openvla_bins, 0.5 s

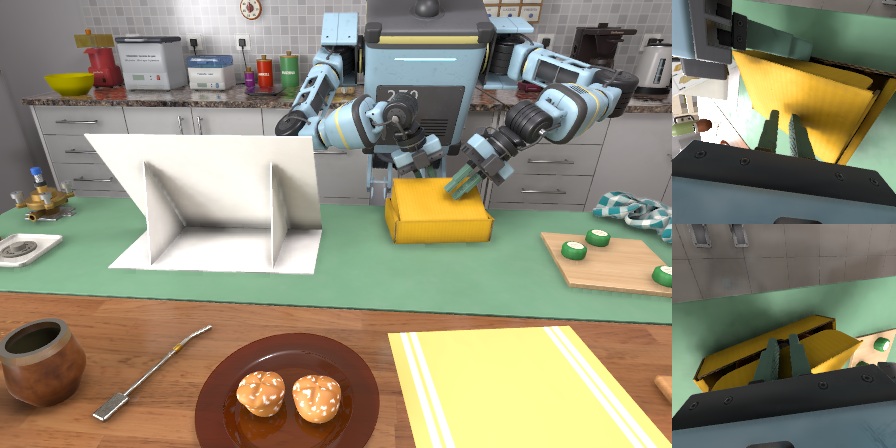R 234 -88 996, 42 80 42, 91 -39 -15, 16. L 267 -76 910, -68 68 29, 74 60 31, 16. Base. Camera 442, 0 -90 -44

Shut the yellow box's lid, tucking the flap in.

128 128 128 128 128 128 37 128 135 134 128 128 128 38 128 128 128
